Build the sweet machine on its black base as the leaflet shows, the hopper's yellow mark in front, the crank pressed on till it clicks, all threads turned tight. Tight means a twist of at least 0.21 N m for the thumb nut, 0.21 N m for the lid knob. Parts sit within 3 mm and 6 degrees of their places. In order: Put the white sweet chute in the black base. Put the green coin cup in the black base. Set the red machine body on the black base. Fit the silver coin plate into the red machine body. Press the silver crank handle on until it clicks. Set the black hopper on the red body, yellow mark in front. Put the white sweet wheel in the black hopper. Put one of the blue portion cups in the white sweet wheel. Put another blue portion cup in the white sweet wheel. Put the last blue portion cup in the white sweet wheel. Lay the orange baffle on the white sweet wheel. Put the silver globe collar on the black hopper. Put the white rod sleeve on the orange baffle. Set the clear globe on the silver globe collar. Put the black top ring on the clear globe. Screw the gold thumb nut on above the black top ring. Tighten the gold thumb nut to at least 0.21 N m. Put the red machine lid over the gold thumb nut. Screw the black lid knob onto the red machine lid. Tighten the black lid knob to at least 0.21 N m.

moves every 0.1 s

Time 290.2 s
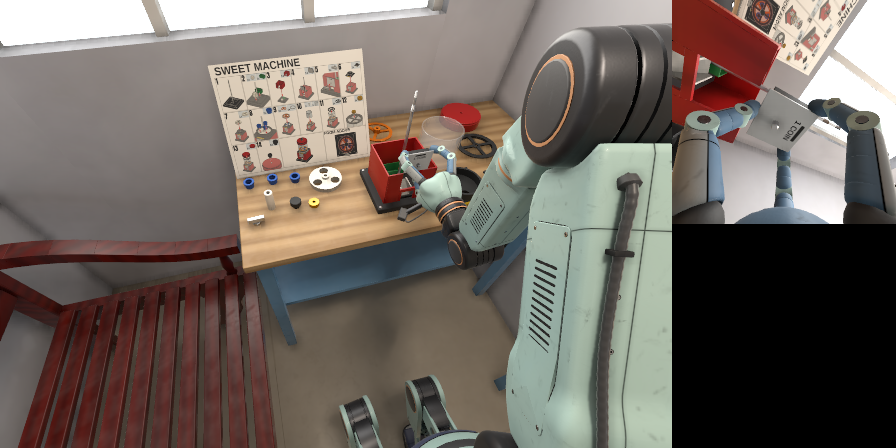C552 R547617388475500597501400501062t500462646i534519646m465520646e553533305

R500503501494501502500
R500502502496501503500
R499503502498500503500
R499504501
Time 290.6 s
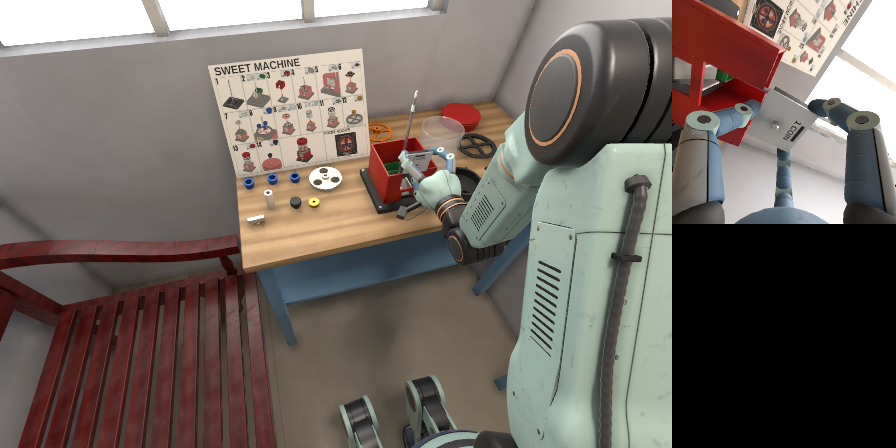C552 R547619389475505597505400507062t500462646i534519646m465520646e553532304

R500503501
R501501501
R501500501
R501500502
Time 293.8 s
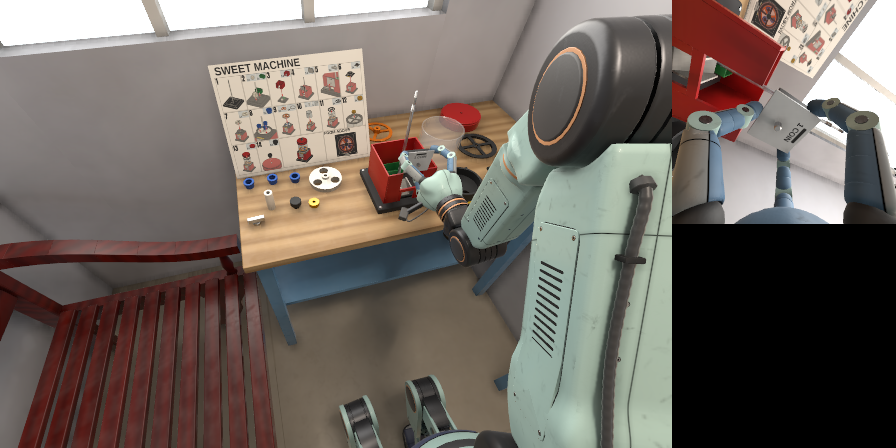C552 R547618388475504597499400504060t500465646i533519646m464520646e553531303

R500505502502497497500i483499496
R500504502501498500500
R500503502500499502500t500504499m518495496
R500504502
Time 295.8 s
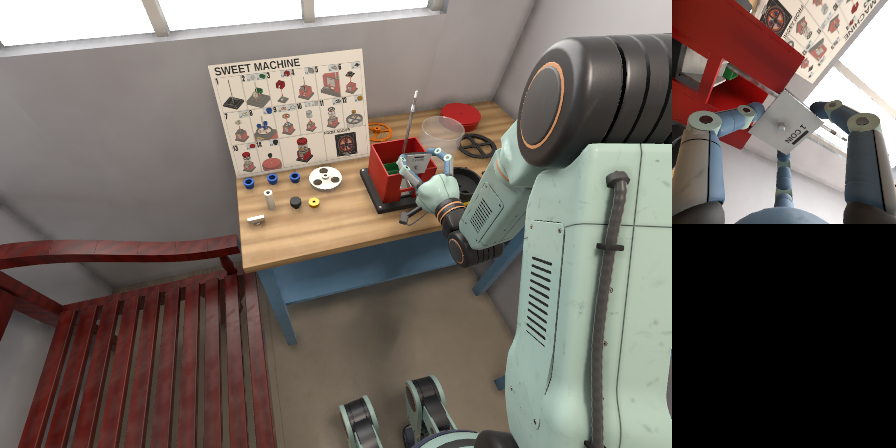C552 R547622390472503596493400501060t500467645i533522646m464520646e555536308

Rt500506499i487491496m515492497
hold
Ri486493497
R499500500
R499496499t500506498
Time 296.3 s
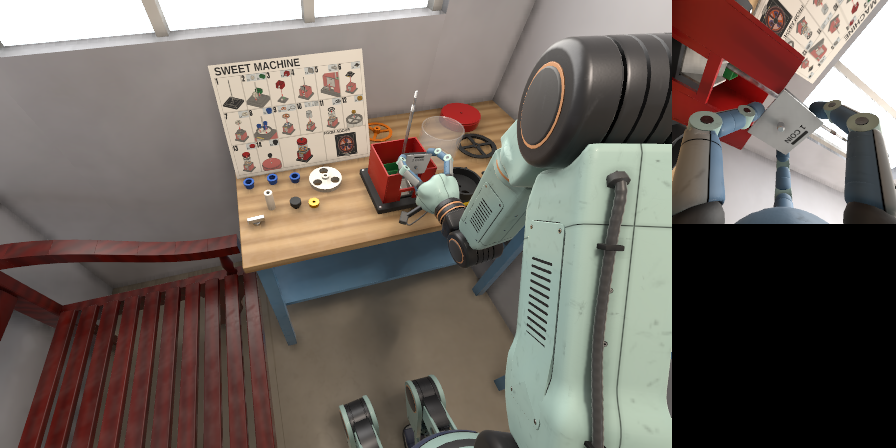C552 R547622390472503596493400502060t500466645i532522646m463519646e555536308

R500492497i486493496
R501491495i485495496m515493497
R502493495m514493497
R501496497i485496496
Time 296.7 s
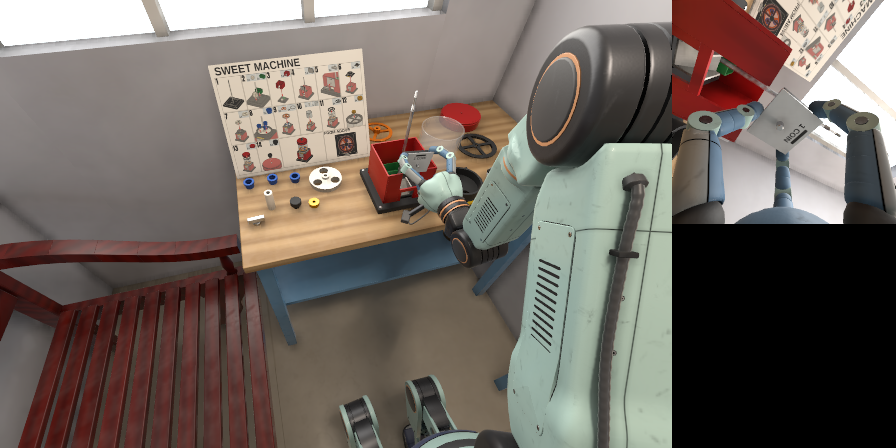C552 R547619389472504596493400502060t500466645i533521646m464518646e554533305

hold
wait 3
Ri485496496
R500501502501500496500
R500503503502500494500
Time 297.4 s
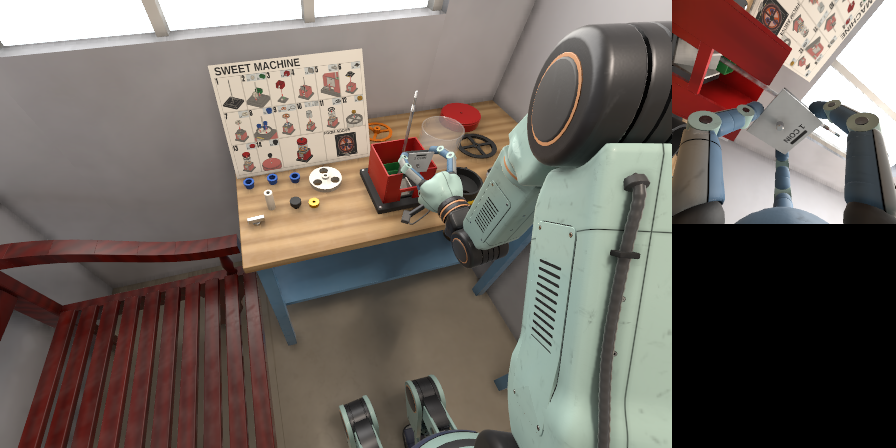C552 R547619389472504596490400501060t500466645i532522646m463518646e554533305

R500503503501500498500
R500503502500500502500t500506498i484497496m515493497
R499504501
R499504501
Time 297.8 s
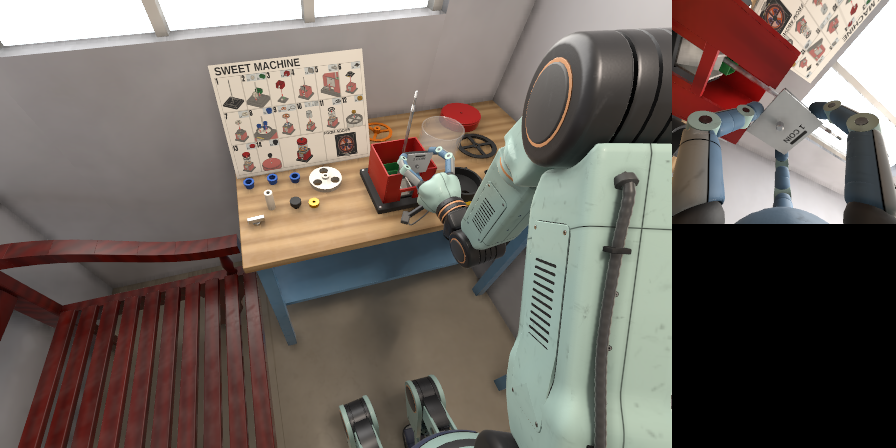C552 R547620390472503596490401500060t500465645i532522646m463517646e554534307

R500502501
R501501501
R502500502
R502500502500500499500m517494496
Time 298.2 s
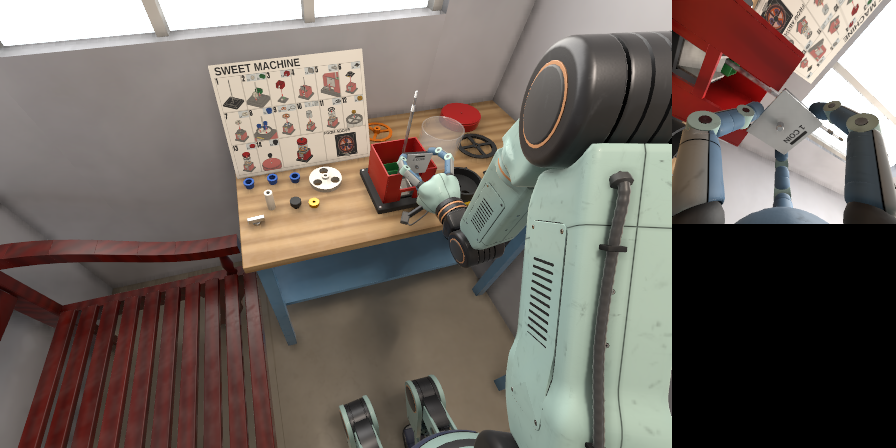C552 R547621390472503596490401500060t500466645i531523646m463517646e555535308

R500501501500500497500
R499501501501500496500
R499501501501500496500
R499502500
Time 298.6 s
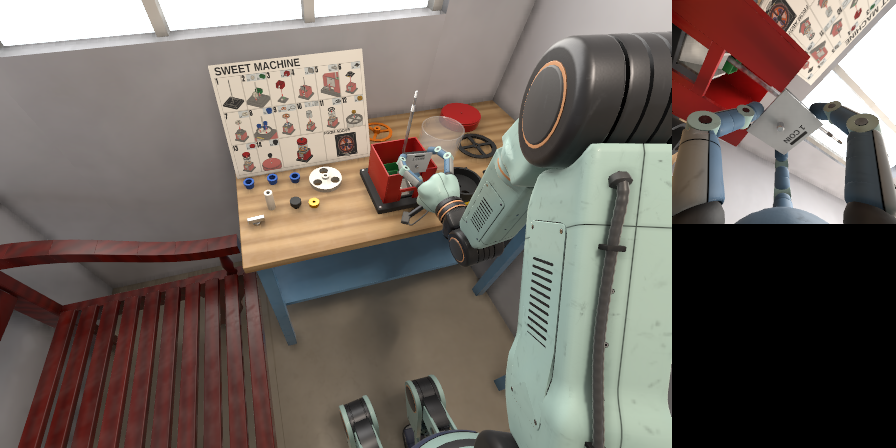C552 R547621391472503596485401499060t500466645i531523646m463517646e555535308

R499504499500500499500i485495496
R499506499m518495497
R499507499i486493496
R499499500i487491496
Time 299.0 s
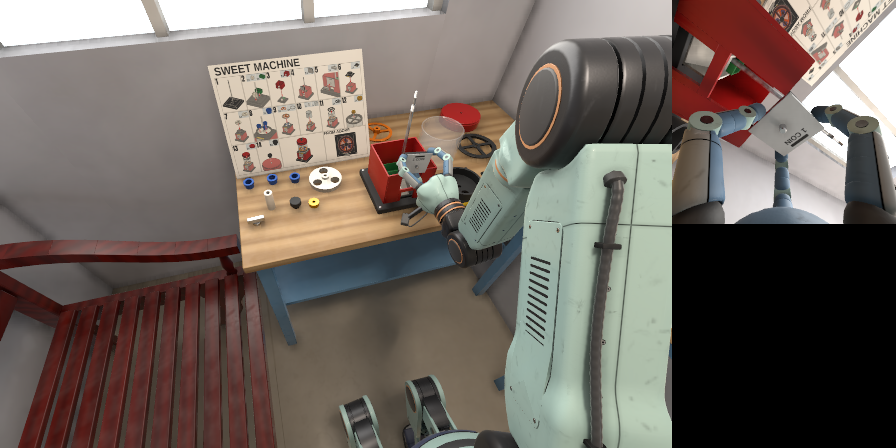C552 R547623391473503596484401499061t500469644i529528646m460519646e555536309

Ri488489496m521495496
hold
Rt500504499i486492496
Ri485492496
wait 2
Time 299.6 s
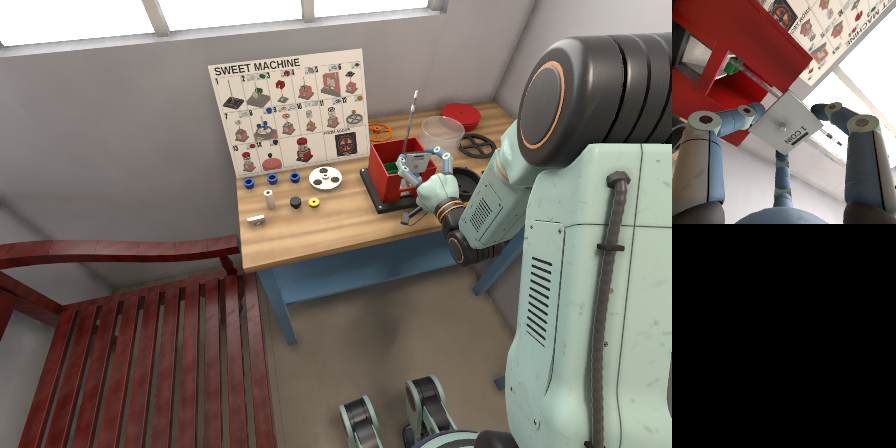C552 R547622391472503596484401499060t500467644i531525646m463519646e554535308

R500497498
R500493497m519496496
R501492495t500504499
R502494495m517495496
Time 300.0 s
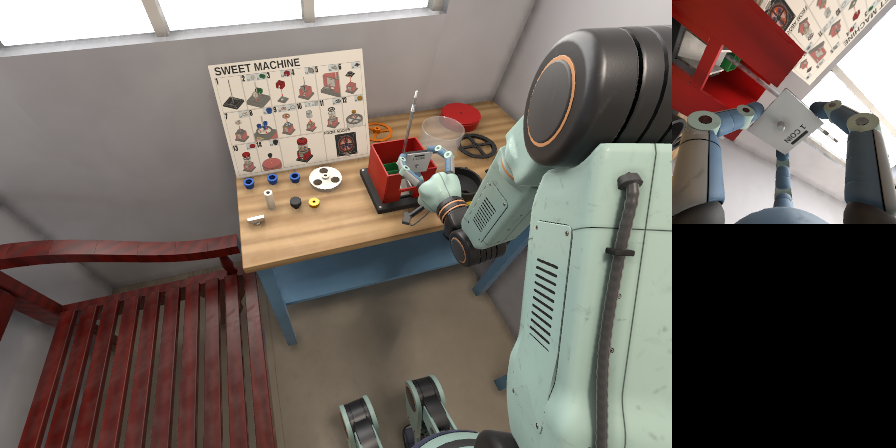C552 R547619389472504596484401499060t500466645i532523646m464519646e554534306

R501496497
Ri483495495
hold
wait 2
R500501500501499500500
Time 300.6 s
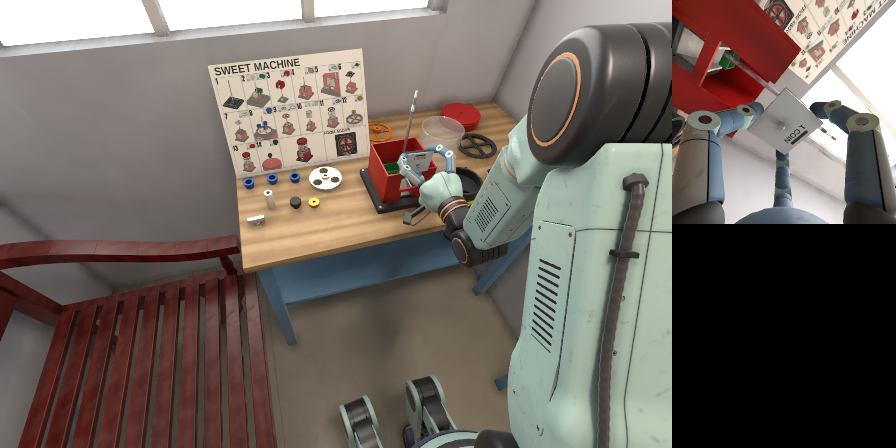C552 R547619389472504596484401499060t500466645i532523646m464518646e554533305

R500502501501497500500
R499502503500497501500i482495495
R499502503500499502500
R499504502500500502500
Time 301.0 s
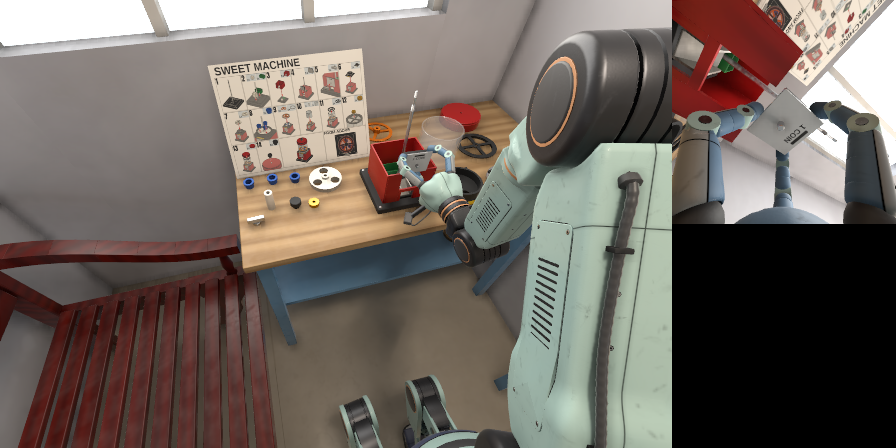C552 R547620390470503595485401498060t500466645i532523646m464518646e555534307

R499504501
R500503501i482495495
hold
R502502501t500511498i488492497m510491498
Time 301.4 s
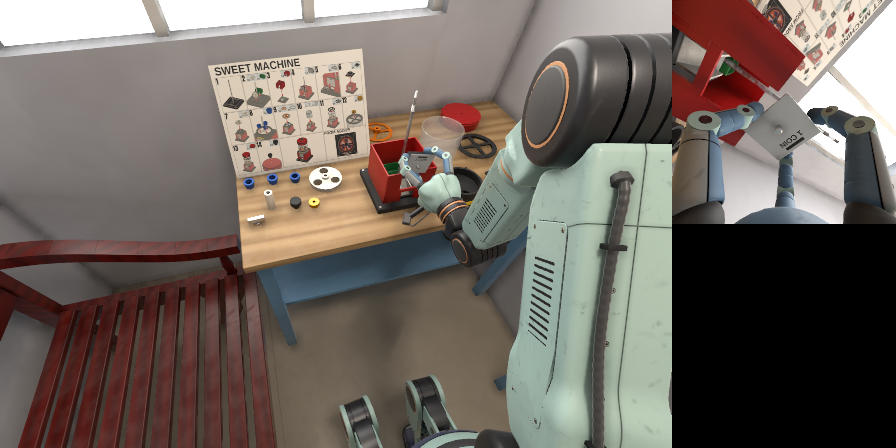C552 R547621390469502595486401498053t500466645i525524644m472520645e556535308

R503502501i490491497m508490498
R502502500500500499500t500511497
R501502500500500497500m508489497
R500502501500500496500t501511496i491491497m507489497
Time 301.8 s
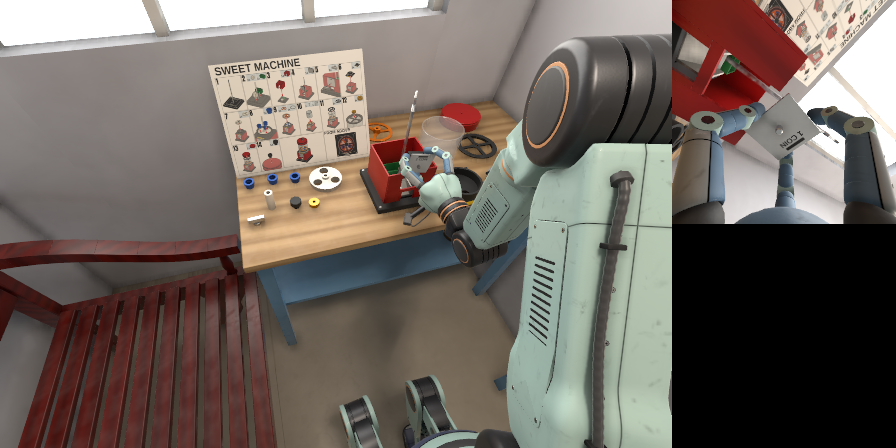C552 R547621390469502595484401497052t500468645i525525645m471520646e556536308

R500502501500500497500m507488497
R500502501500500498500
R500502502i492490497m507487497
R500502502
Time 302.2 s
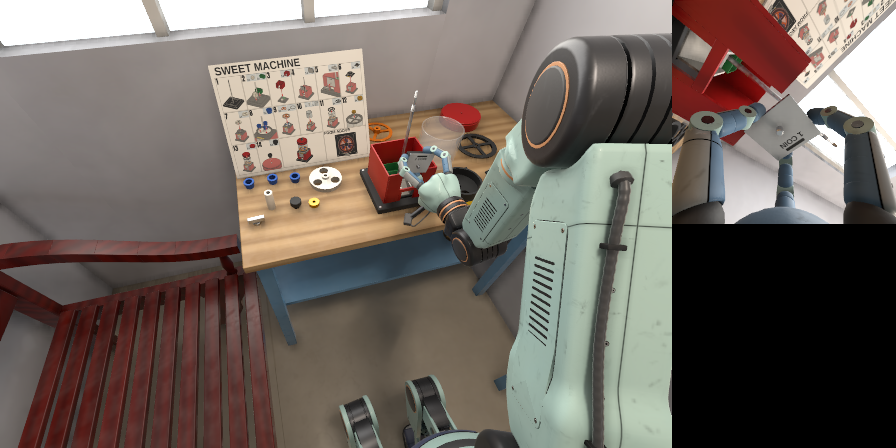C552 R547621391469503595480402497051t500468645i524524645m471520646e556536308

Ri493490498m507486497
hold
Rm506485497
hold
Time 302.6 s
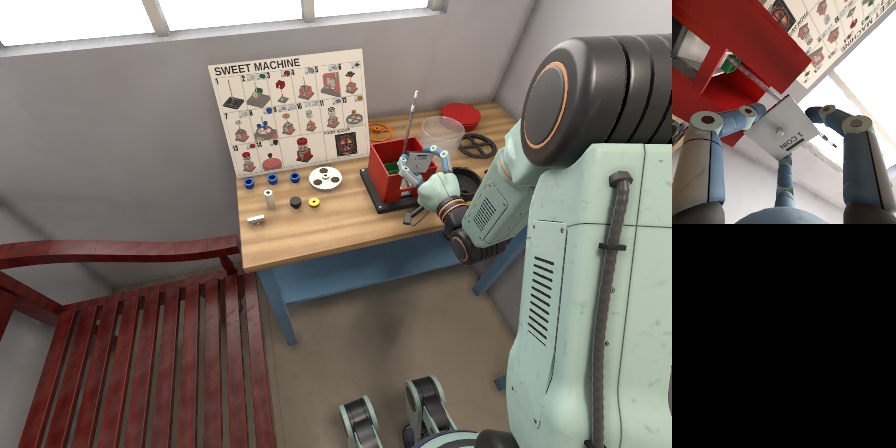C552 R547621391469503595480402496050t500469645i525521645m470519646e556536308

hold
R500502500500500500500t501510497m507484496
R500501499502498499500
R501500498502496498500
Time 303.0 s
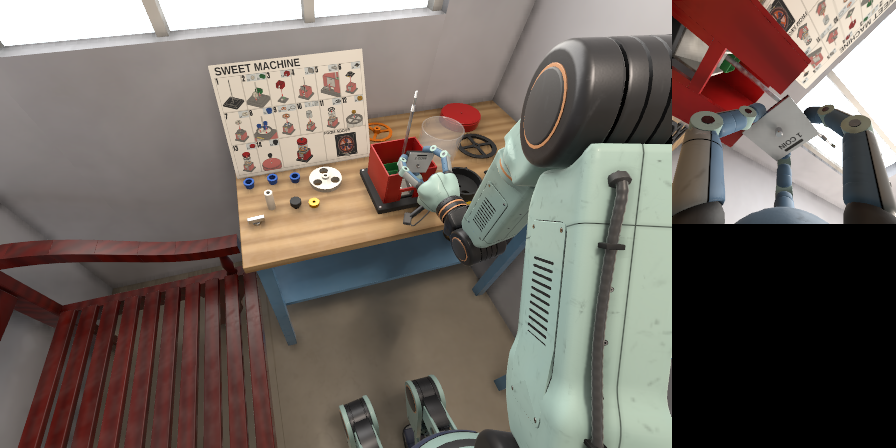C552 R546621391469502595480402495050t500468645i524520645m469518646e556536309

R501501498501496497500
R500502499501497496500
R499502499501499495500t501511496i496494498
R499502500501500495500
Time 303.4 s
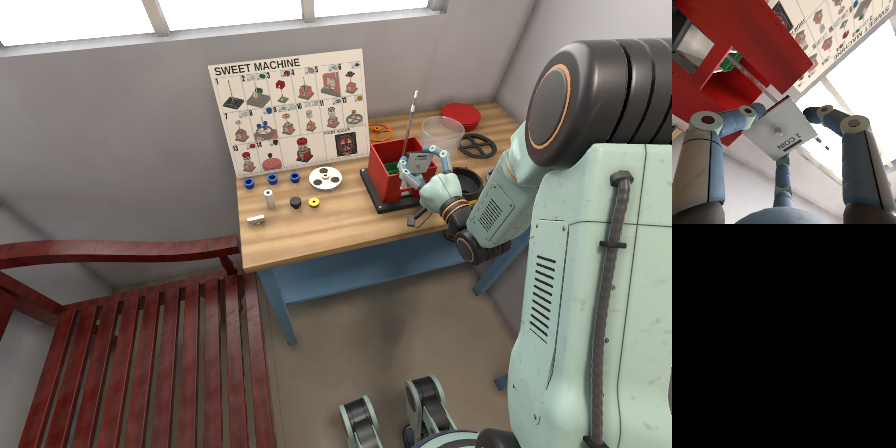C552 R546621390464502593474404491049t500468645i523520645m468516646e557536309

hold
hold
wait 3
R500500499501500499500
R499500499503499497500
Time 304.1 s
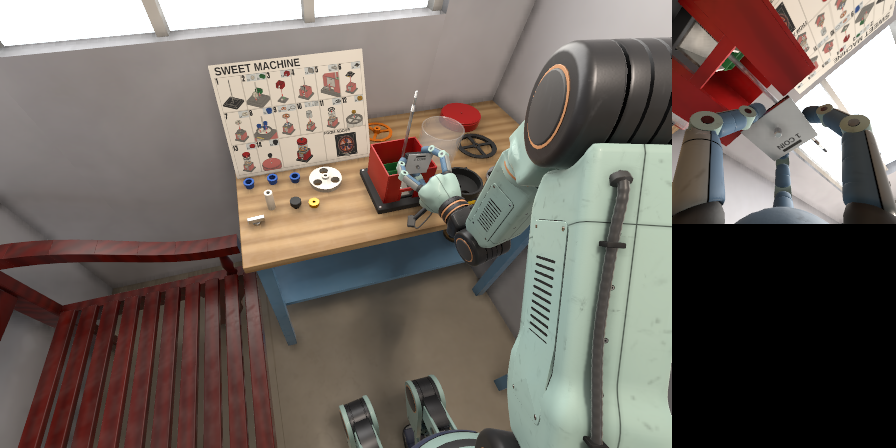C552 R546621390464502593470405490049t500468645i524519645m468516646e557537309

R499500499504499495500
R499500500504499494500
R498500500504500495500
R499500500502500497500
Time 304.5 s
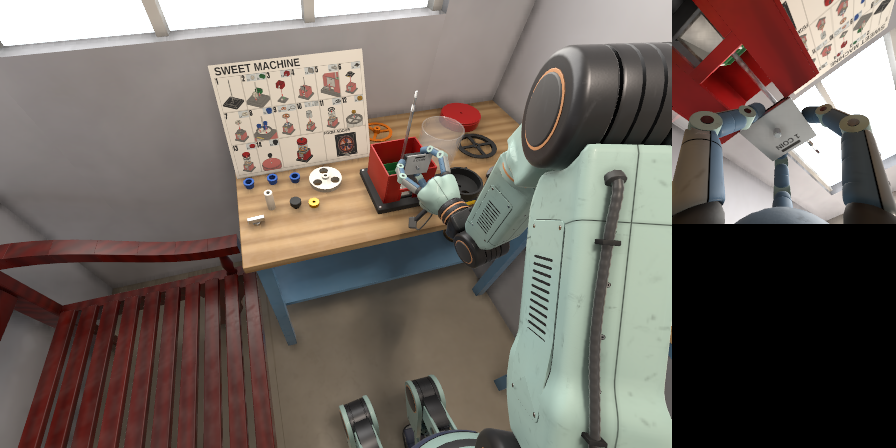C552 R545621390463499593463408484049t500468645i523518645m467514646e557538310

R499500501501500498500
hold
Rt500511497i497496499m510489496
hold
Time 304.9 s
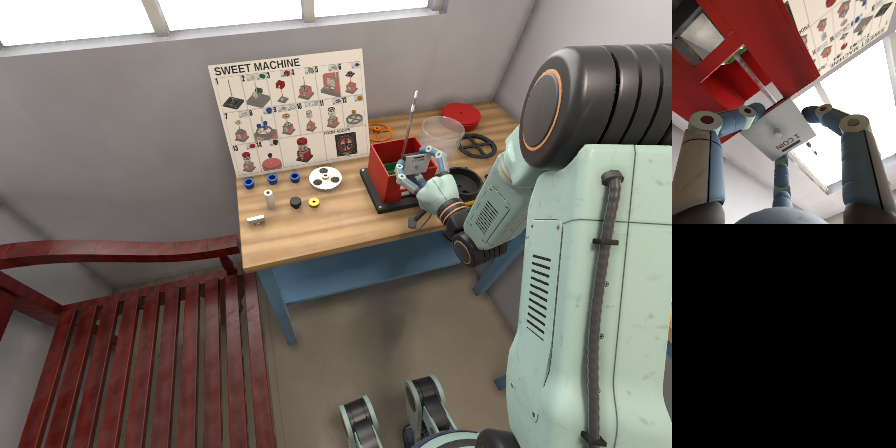C552 R545622390463499593462409484049t500468645i523518645m467514646e557538310

hold
hold
R500500500500499500500
R500500500501498500500
R500501501502498499500
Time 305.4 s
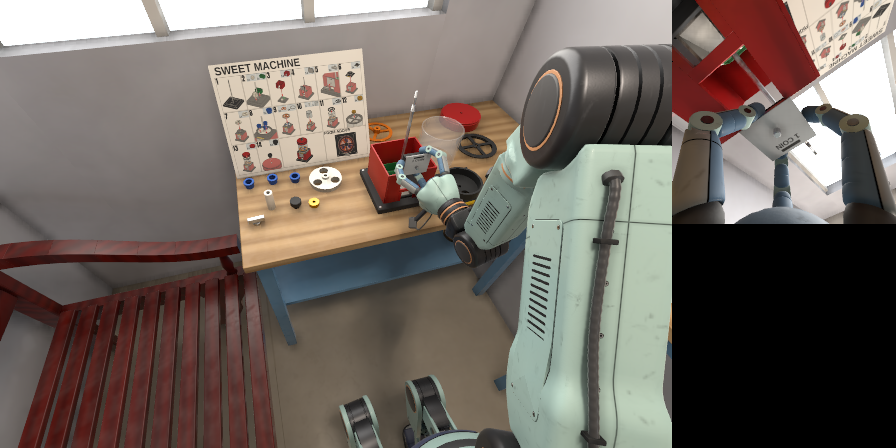C552 R545622390462499593462409483049t500467645i523517645m467514645e558538311

R499501502
hold
R499500501
hold
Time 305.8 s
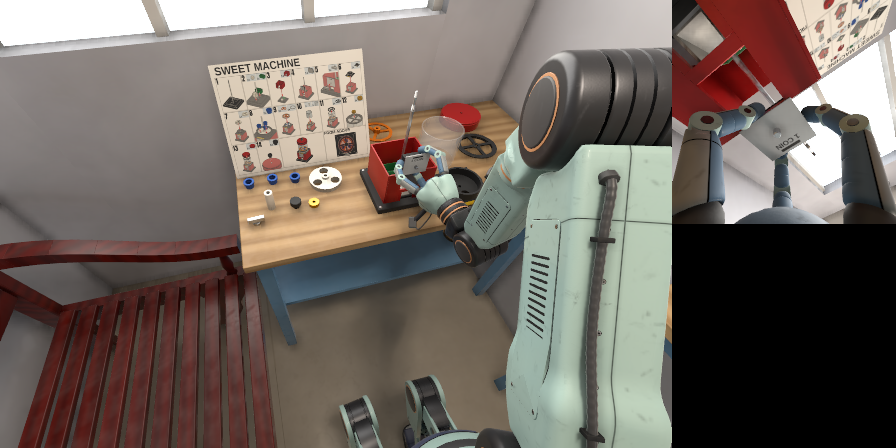C552 R545622391461498592461410481049t500467645i523517645m467514645e558539311

hold
hold
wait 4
R500502501
R500503500
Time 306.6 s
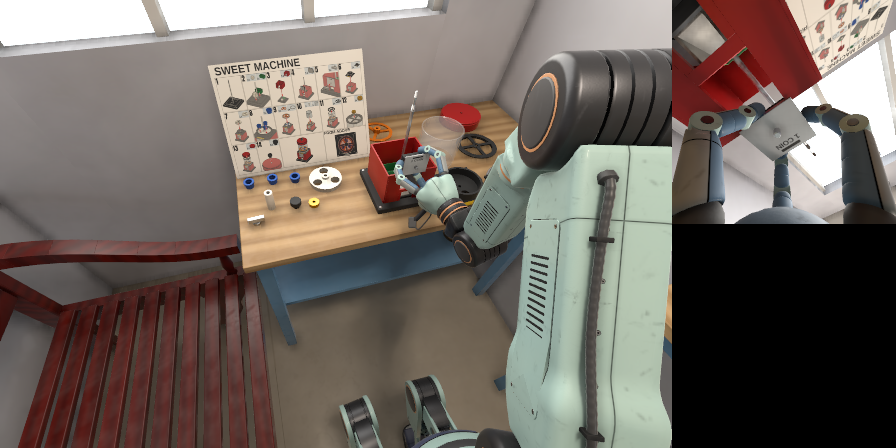C552 R545622391461498592461410481049t500467645i524517645m467514645e558540312

R500504500t500512496i498496499
R500504500
R500504500
R500505500
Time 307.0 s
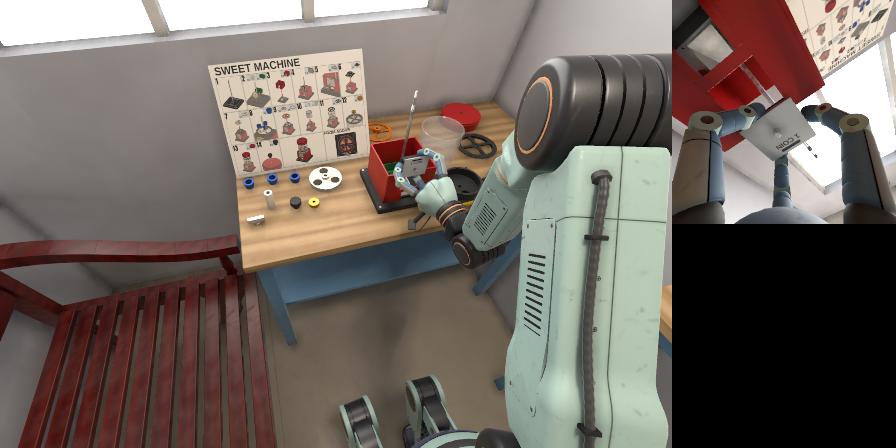C552 R545624391461498592461410481049t500468645i524516645m467514645e558541313

R500505500
R500505500
R500504500
R500503500i497498499
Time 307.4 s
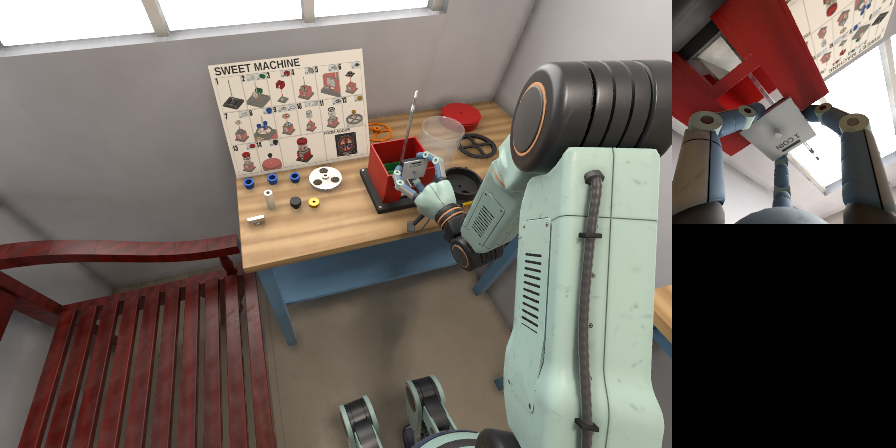C552 R545626391461498592461410481049t500468645i524516645m467514645e558543314

R500503499
hold
R500501500
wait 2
Rt500509497i498498499m508492497
Rt500503499i499499500m503497499
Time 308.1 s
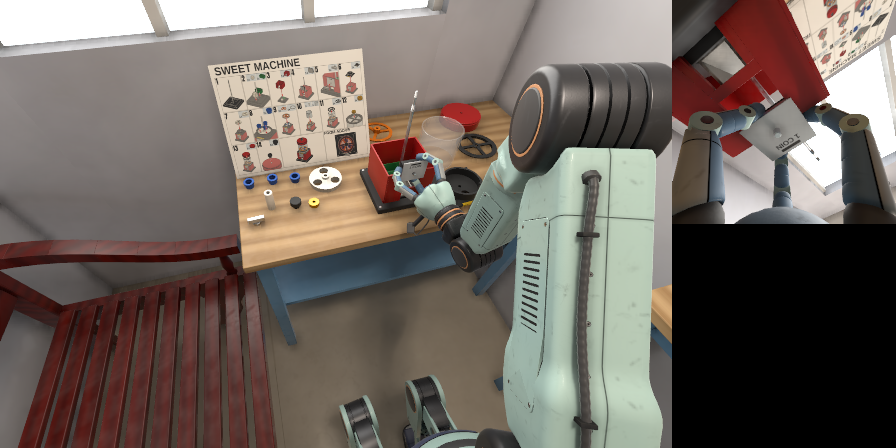C552 R545627391461498592461410481049t500468645i524517645m467514645e558544315

R500500500500500502500t500499500i501501500m499500500
R500500500499500503500t500497500i503502500m497501500
R500500500499500503500t500496500i505503500m496502500
R500499499499500503500t500484501i517508501m487510501
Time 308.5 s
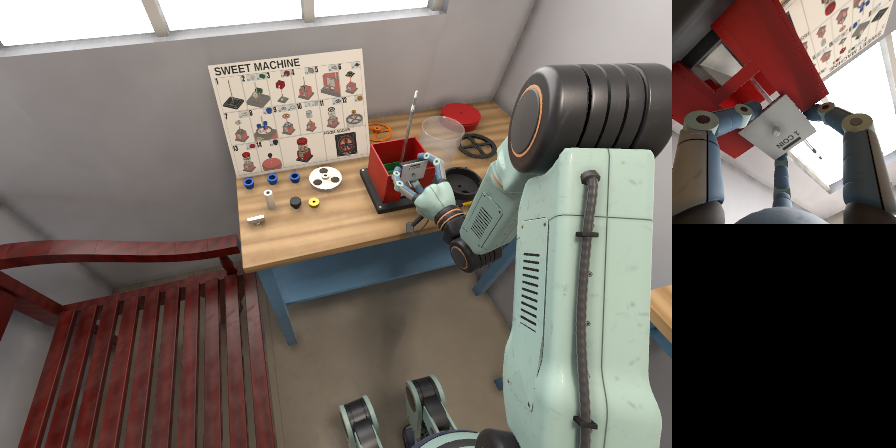C552 R545627391461497592465408482058t500462645i528519645m464516646e559544315

R500500499499500503500t500482501i516507501m491509501
R501500499499500503500t500483501m494507501
R501501498499500503500t500490500i506502500m499503500
R501501497500500503500
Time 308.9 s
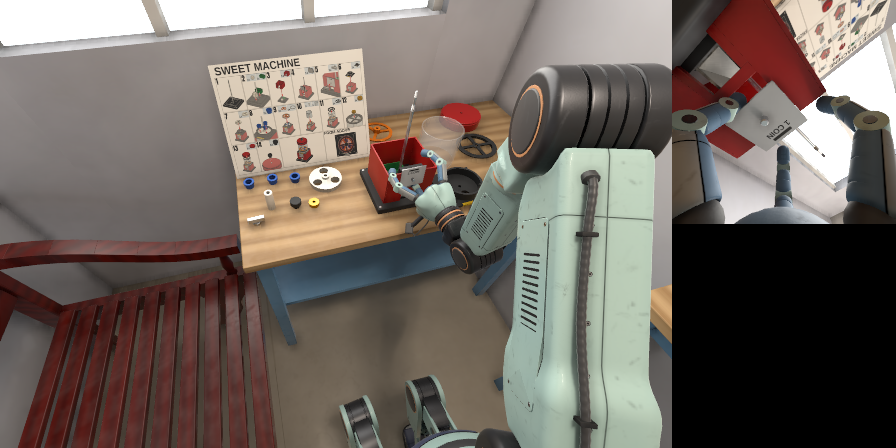C552 R545627390461496592469406483087t500445646i542525646m456524647e559544315

R501501497t500497500
R501501496t500498500
R500501501t500499500
Rt500501500
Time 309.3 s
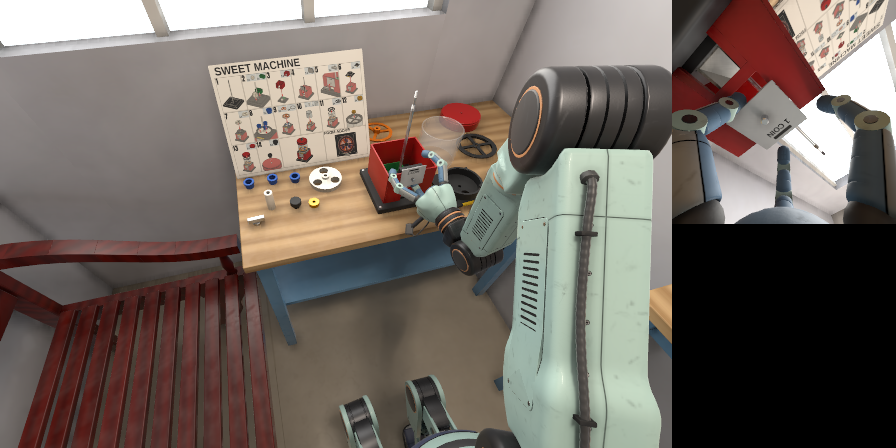C552 R545627390461496592470406483087t500445646i542525646m456525647e559544316

Rt500501500
Rt500501500
Rt500501500
Rt500502500
R499500500
R500499498t500503500
R500499497
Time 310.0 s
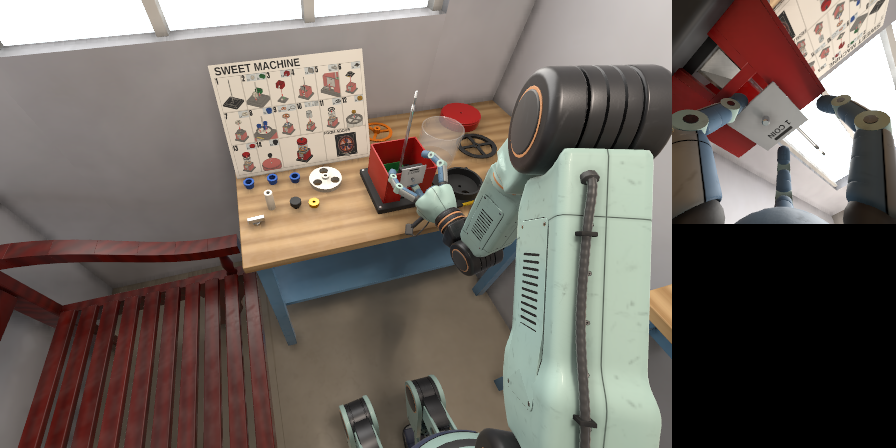C552 R545627389461496592470406483086t500447646i542525646m456525647e559544315

R501499496
R501499495t500504500
R502499495
R502499495
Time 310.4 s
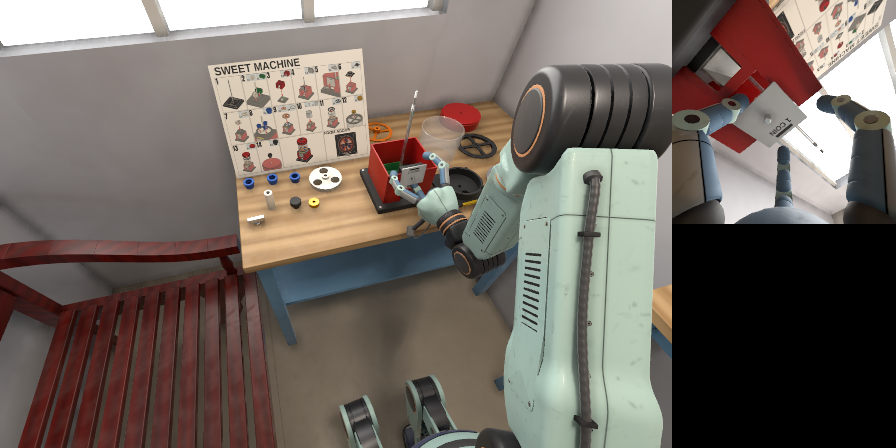C552 R546627388461496592470406483085t500448647i542525646m456525647e559544315

R502500494t500504500
R501500494
R501500494
R501500494
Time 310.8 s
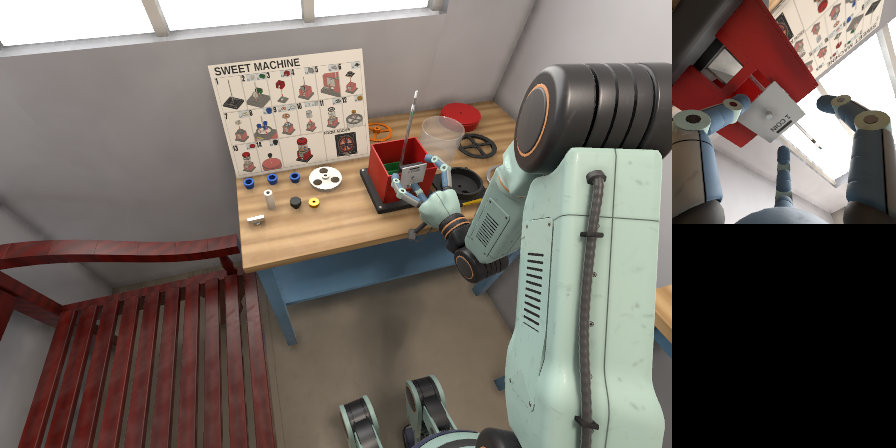C552 R546627385461496592470406483084t500449647i542525646m456525647e560544315

R502500494t500503500
R501500496
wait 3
Rt500502500
hold
hold
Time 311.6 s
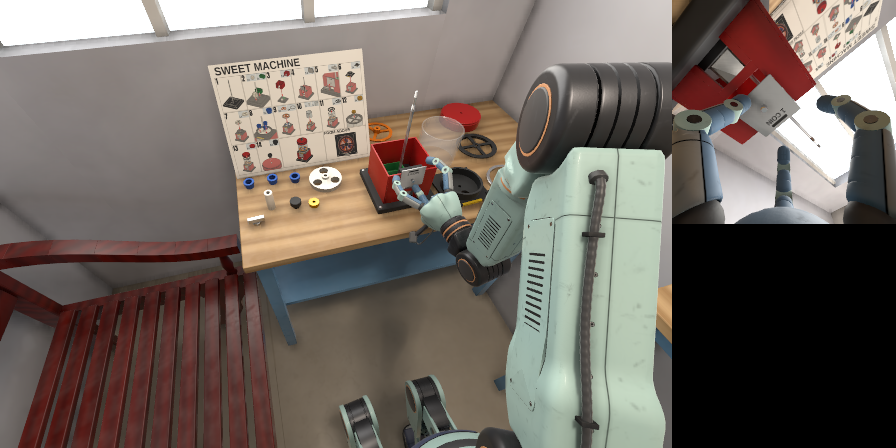C552 R546627384461496592470406483084t500450647i542525646m456525647e560543314

R501499497t500501500
R502499493
R502500493
R502501495t500499500
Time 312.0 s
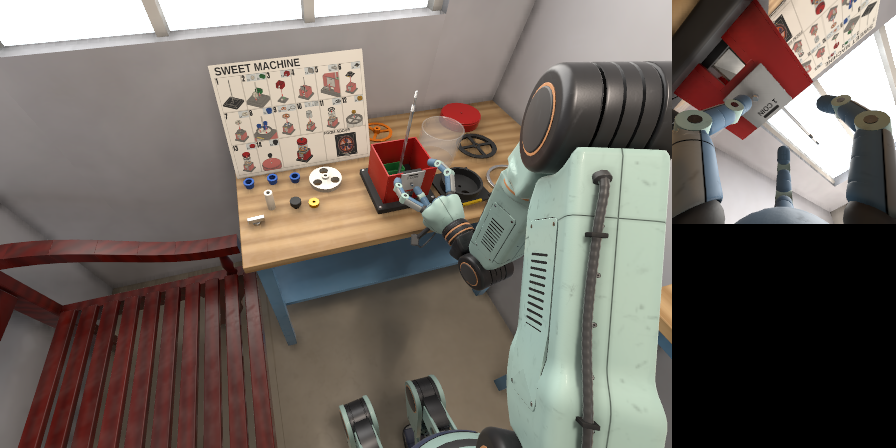C552 R547627381461496592470406483083t500451647i542525646m456525647e561543314

R501500497
hold
hold
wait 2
R499499499495501501500t500512500i490494501m511494500
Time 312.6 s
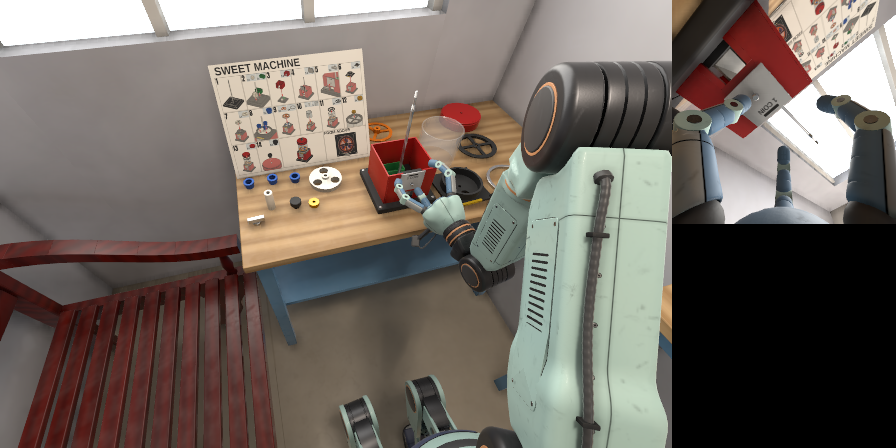C552 R547627381461496592470406483083t500450647i542525646m456525647e561543314

R499498499490502502500
R497495499486503503500t500512500i490494500m511494500
R496493499484504503500t500513500i489493500m511494500
R493490497483506504500t500512500i490494500m511494500
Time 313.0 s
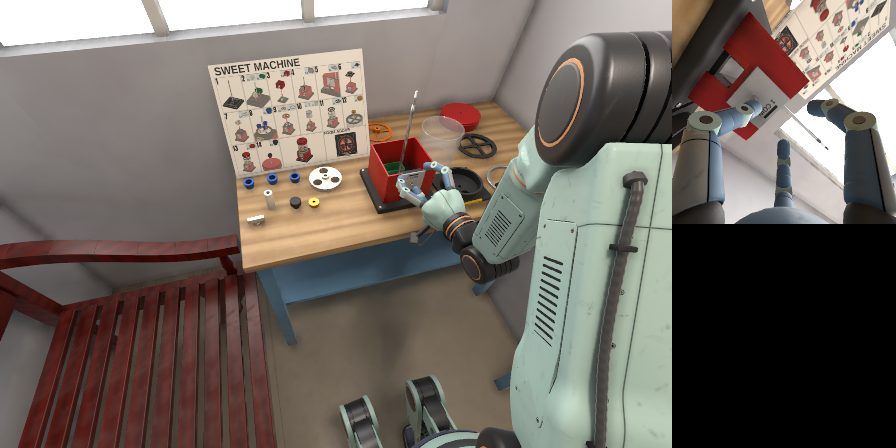C552 R546626381465512593474404502056t500464647i531518647m468518647e557533305

R490488497483506504500t500504499i495497499m505497499
R486485497483506505500t500504500i496498500m504498500
R481483497483506507500t500505498i495497498m505497498
R475483497484506508500t500511497i489493496m511494496
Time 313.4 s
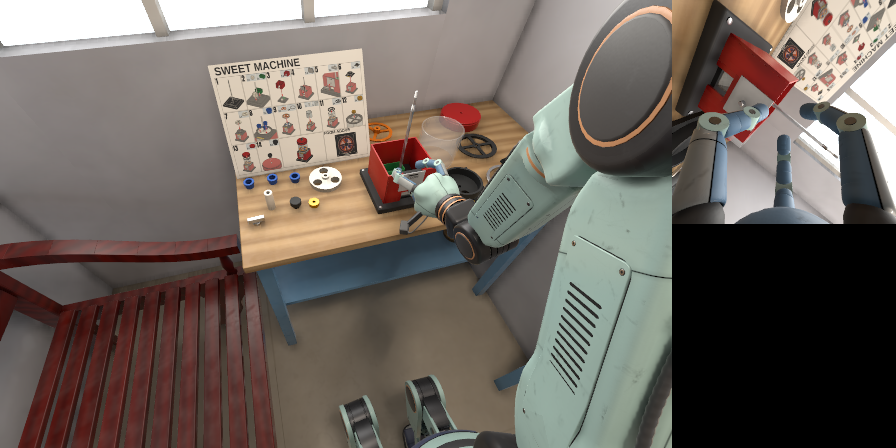C552 R540620379471532590483406528040t500473646i524514646m476514646e549520288

R470483498484506508500t500502499i497498499m503498499
R466485499484505508500t500497501i502501501m498501501
R463488499484505508500
R460492499484505508500m497502502
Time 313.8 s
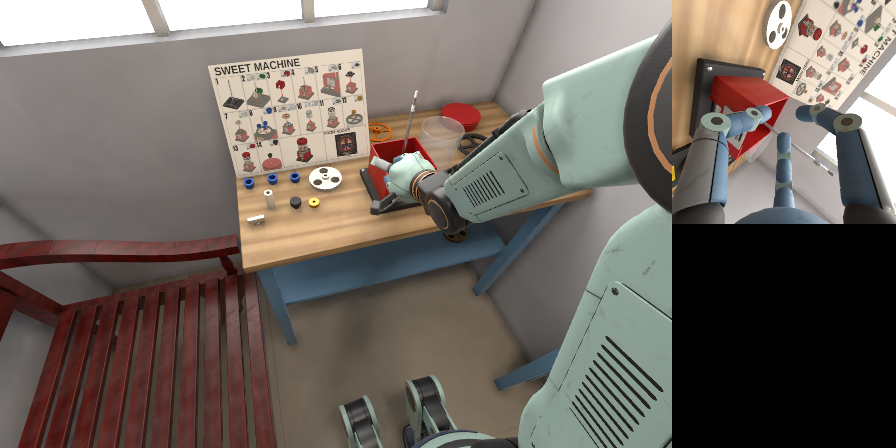C552 R526614379474549583498414550035t500474646i522512646m478512646e545514274

R458496499484505508500t500499501
R459499498484505507500
R459502497483505507500
R459505497483506506500
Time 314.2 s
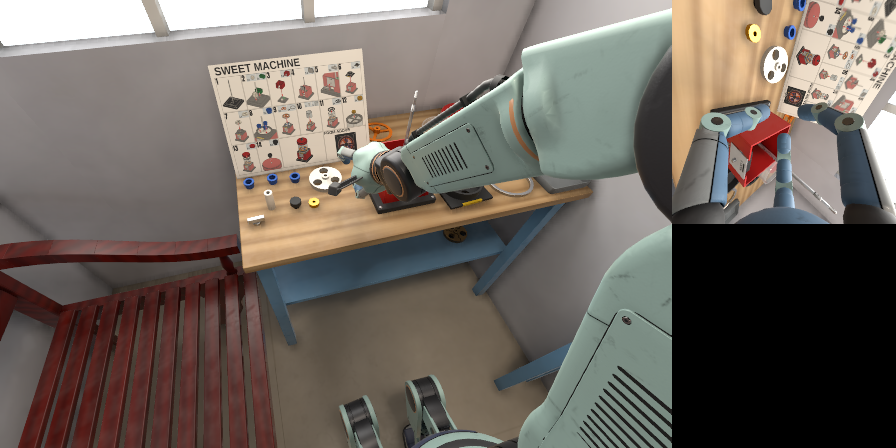C552 R508614377474565571511429569037t500473647i523513646m477513647e543513271

R460507497484506505500
R459509495484507504500
R460511494483507503500
R462511495483508502500
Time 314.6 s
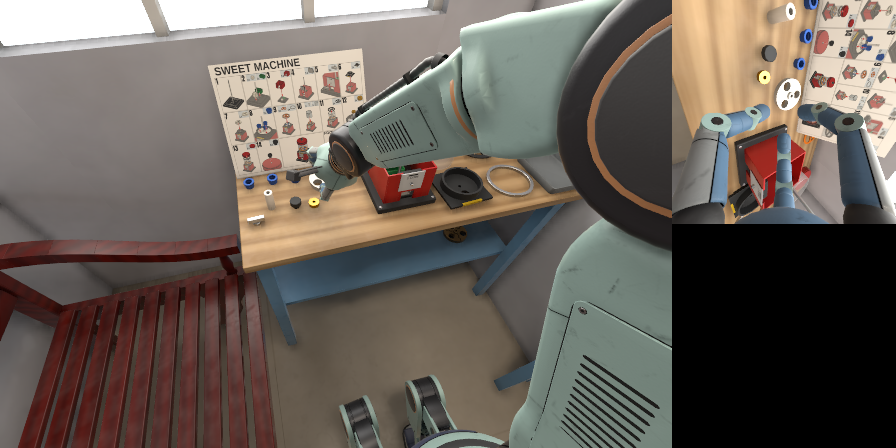C552 R492618376477579556523448582037t500473647i523513646m477513647e538516277

R463512495484508501500
R465513496484509500500
R466513496484509500500
R466514497485510500500
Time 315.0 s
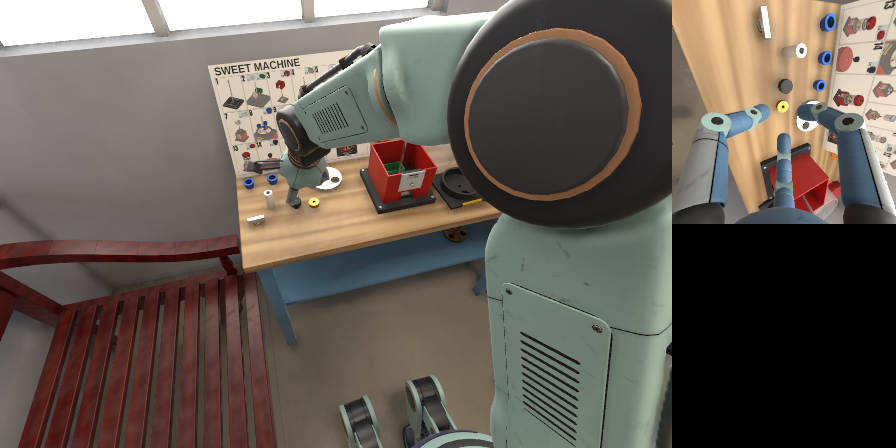C552 R476623373483591538535469588037t500473647i523513646m477513647e529522286

R466515497486511499500
R466516499486511498500
R466517500486511497500
R466519501487512497500
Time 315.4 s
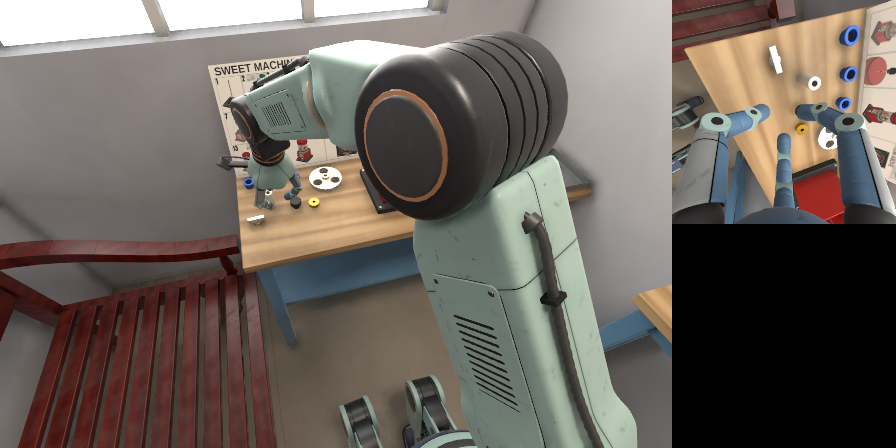C552 R462630372491598520549487586037t500473647i523513646m477513647e517534297

R467522502487512497500
R471523503489511497500
R476524503491511497500
R484519502493508498500
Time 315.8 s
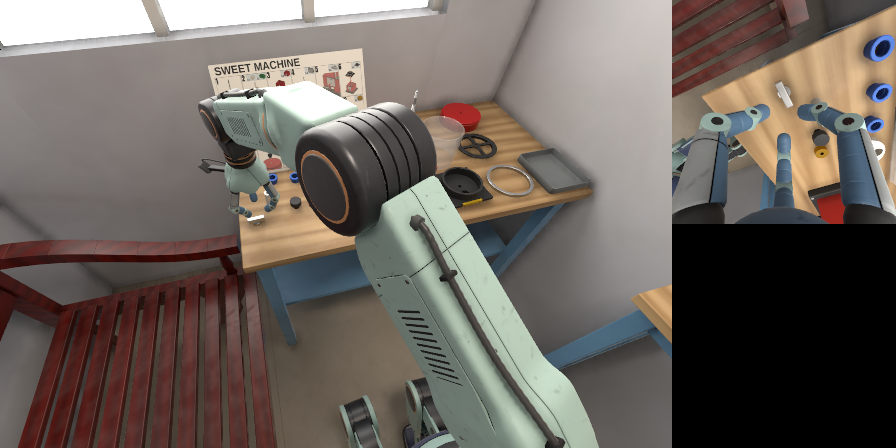C552 R450640372499600504564498577037t500473647i523513646m477513647e505552306

R492513501496505499500
R497506500
hold
R500500500500500500500
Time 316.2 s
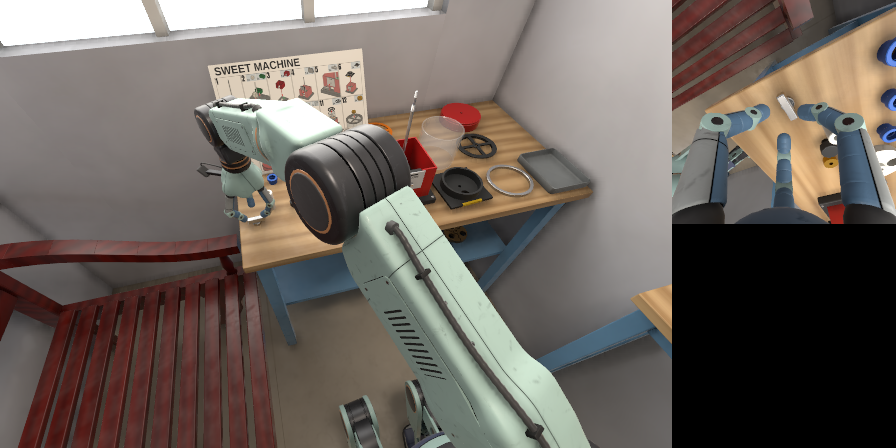C552 R447644372500600501567500574037t500473647i523513646m477513647e502557308

hold
hold
hold
R500507501
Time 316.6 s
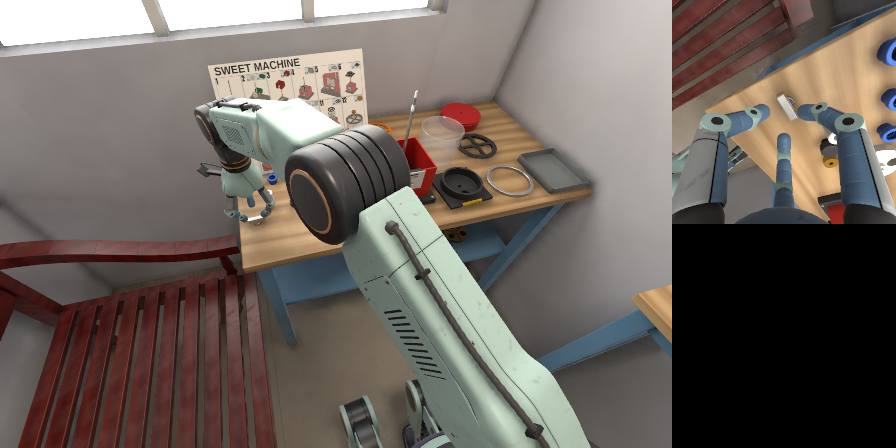C552 R447644372500600501567500574037t500473647i523513646m477513647e502557308

R500514502499499499500
R500516502
R500515501500500500500
R500511500
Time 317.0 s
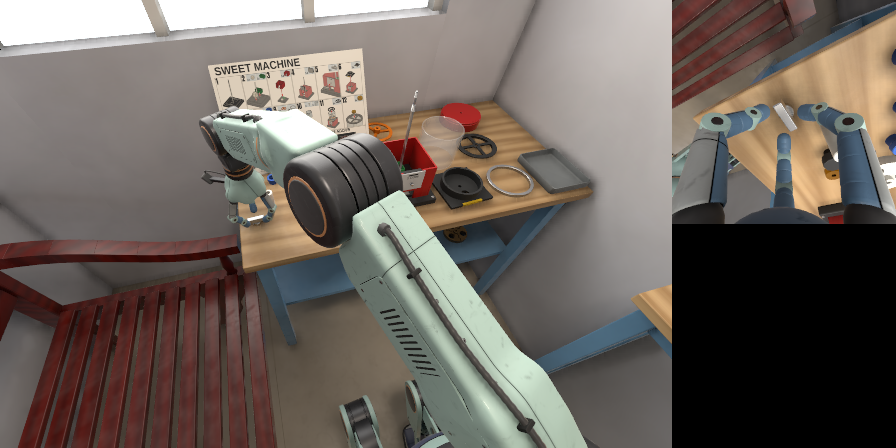C552 R447651373501600500567500575037t500473647i523513646m477513647e501561310

R500508499
R500505500
hold
hold
Rt500506500i497498501m505497500
